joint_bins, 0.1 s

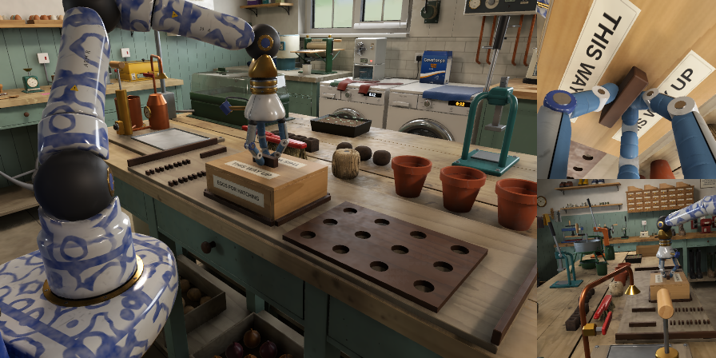R joints -42 37 -81 105 38 72 -36, 454 -126 108, -1 -2 -100, 97 -26 -1, 8, tips 0 -18 145, 4 8 142, -6 8 143. Torso joints 484. Base. Camera -288 -531 386, 82 44 -36, 47 -88 -2

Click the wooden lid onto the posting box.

129 129 129 129 128 127 128 0 128 106 142 145 141 146 109 141 147 128 128 128 128
